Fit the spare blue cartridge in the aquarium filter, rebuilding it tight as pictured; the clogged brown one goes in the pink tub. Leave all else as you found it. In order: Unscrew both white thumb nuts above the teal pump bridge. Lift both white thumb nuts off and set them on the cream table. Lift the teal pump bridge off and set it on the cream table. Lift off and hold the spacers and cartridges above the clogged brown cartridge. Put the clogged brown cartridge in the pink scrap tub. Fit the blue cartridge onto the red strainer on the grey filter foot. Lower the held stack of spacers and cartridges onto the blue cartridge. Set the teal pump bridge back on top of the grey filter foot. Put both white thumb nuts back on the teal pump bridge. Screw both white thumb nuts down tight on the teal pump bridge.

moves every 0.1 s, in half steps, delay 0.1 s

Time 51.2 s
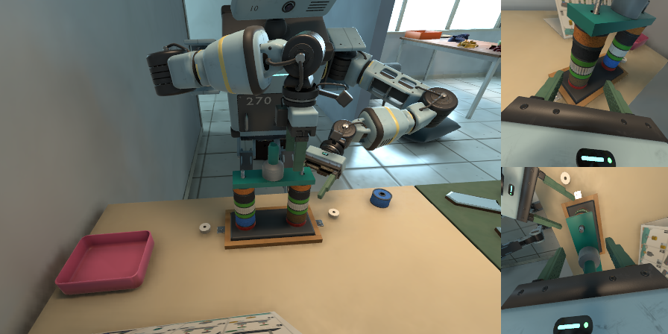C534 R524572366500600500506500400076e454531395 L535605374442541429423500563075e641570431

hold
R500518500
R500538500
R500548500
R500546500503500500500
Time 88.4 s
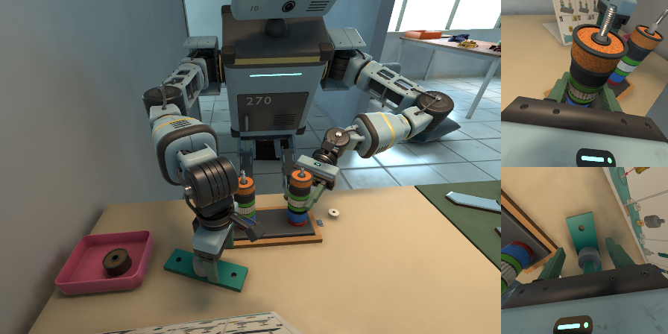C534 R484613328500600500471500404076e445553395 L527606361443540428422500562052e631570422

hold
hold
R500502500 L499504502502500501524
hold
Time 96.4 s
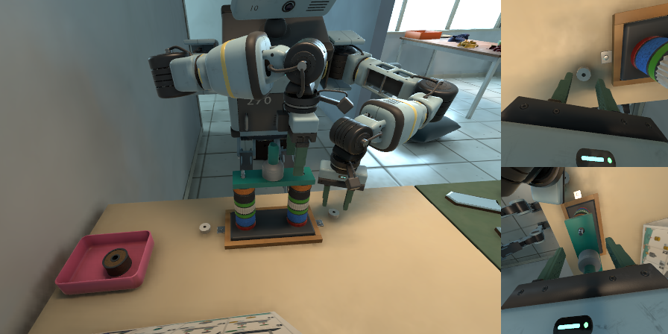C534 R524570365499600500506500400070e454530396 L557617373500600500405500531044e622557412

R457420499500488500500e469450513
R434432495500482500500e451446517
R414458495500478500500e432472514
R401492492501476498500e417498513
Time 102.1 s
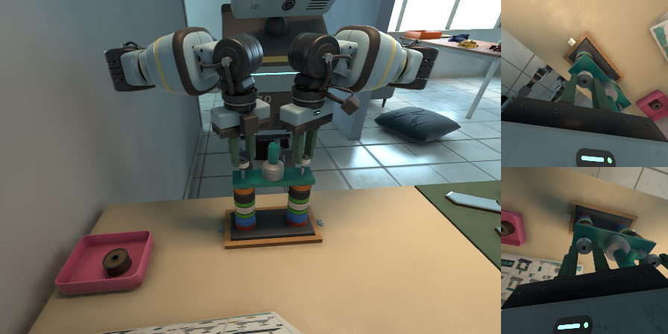C534 R495573363500600500586500550027e428530400 L528573366500600500419500441027e594533402

hold
R499508502 L499504502
R499516502 L496512505
R500520500 L497516503
R500516500 L499514502
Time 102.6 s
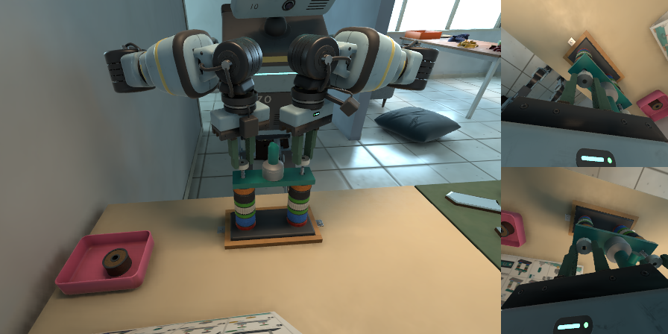C534 R495575364500600500587500550027e427532400 L528575366500600500419500441027e594534402

L500508500
hold
hold
R500510497
R501508496
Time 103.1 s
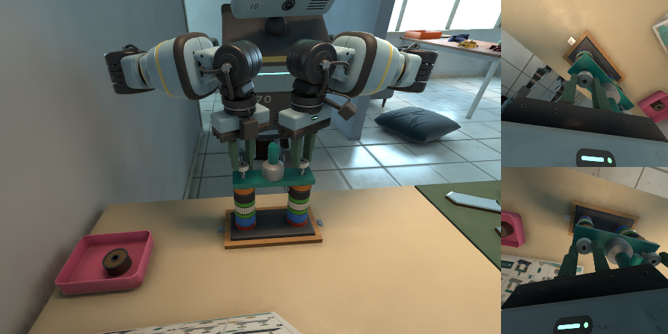C534 R495575364500600499587500550027e427532400 L528576366500600500419500441027e594535402

hold
R501508496
hold
hold
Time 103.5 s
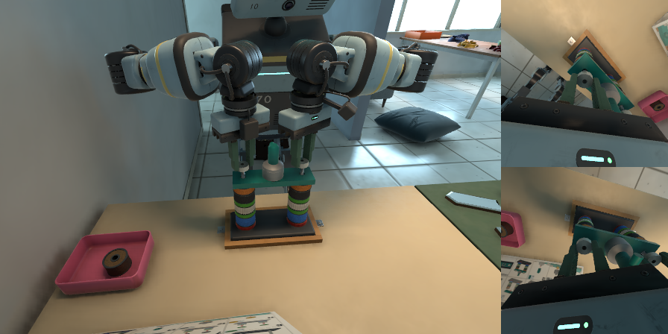C534 R495575363500600500587500550027e428532400 L528576366500600500419500441027e594535402

R503506500
hold
R503498503
hold
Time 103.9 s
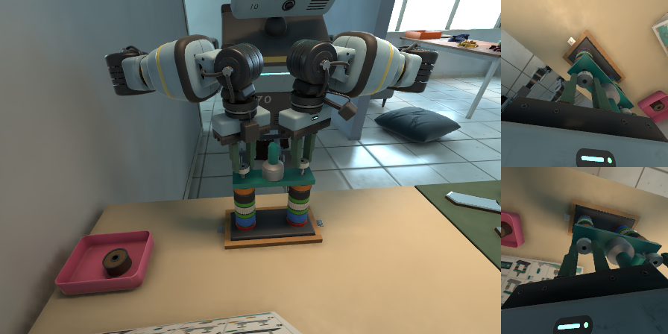C534 R495576363500600500587500550027e428532400 L528576366500600500419500441027e594535402

hold
R502504501 L500506500
R502510501 L500512500
R500514500 L500516500
R500514500 L500520500
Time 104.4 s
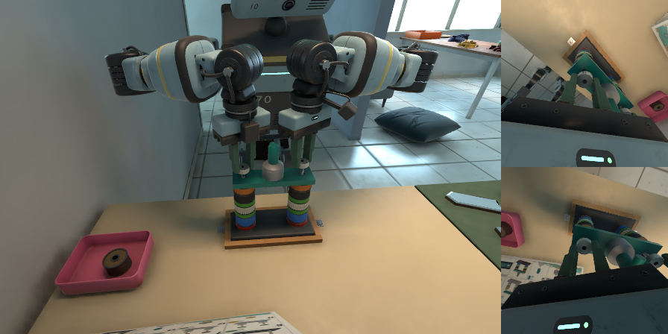C534 R495577363500600499587500550027e428533400 L528576366500600499419500441027e594535402

hold
hold
hold
L501514498
L501508498
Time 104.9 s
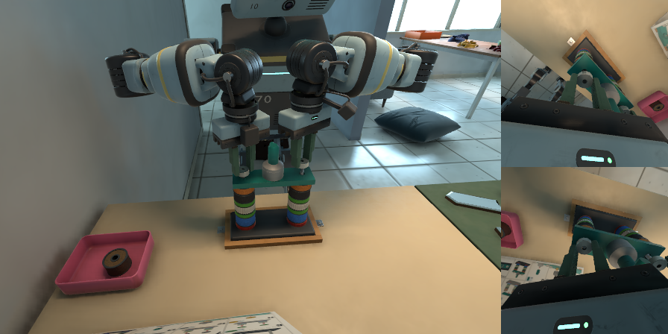C534 R495578363500600499587500550027e427533400 L528576366500600499419500441026e594535402

L501502498
L501498498
L501496498
L501498498
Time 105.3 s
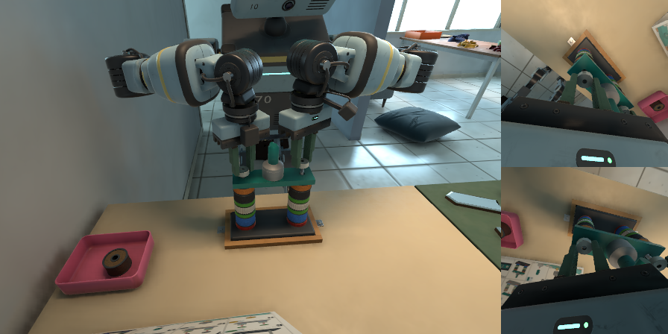C534 R495578363500600500587500550027e427533400 L528576366500600500419500441026e594535402

L500506500
L500514500
L500518500
L500526500
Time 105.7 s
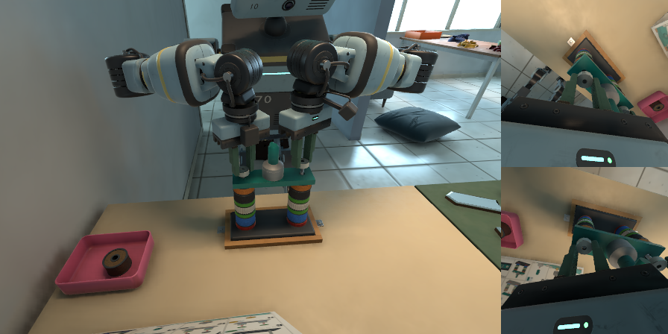C534 R495578363500600499587500550027e427533400 L528576366500600499419500441026e594535402

hold
hold
L501522498
L501516498
L503510497
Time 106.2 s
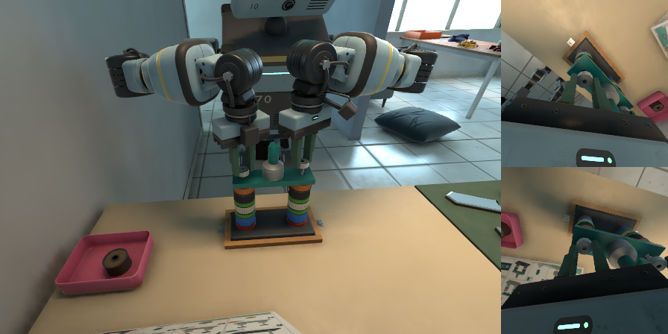C534 R495578363500600499587500550027e427533400 L528576366500600499419500441026e594535402

L503506497
hold
hold
L503504500
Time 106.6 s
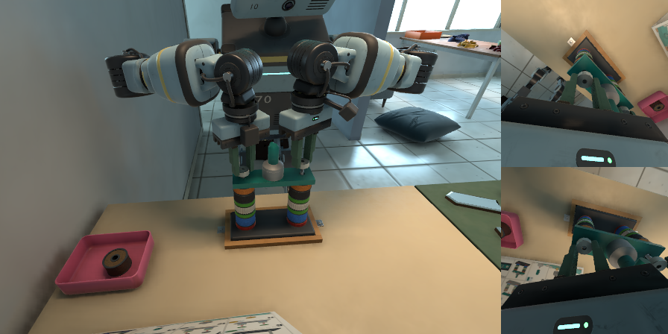C534 R495578363500600500587500550027e427533400 L528576366500600500419500441026e594535402

hold
hold
L502500501
hold
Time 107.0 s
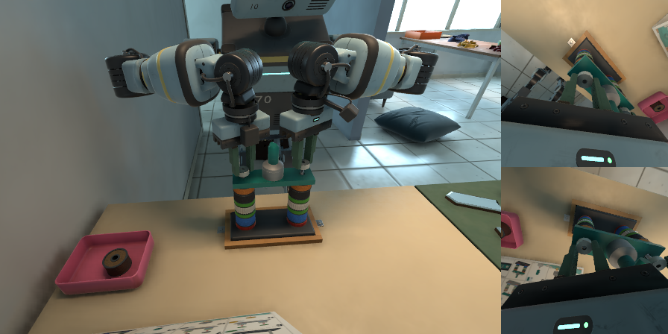C534 R495578363500600500587500550027e427533400 L528576366500600500419500441026e595536402

hold
L500506500
L500512500
L500514500e504500501
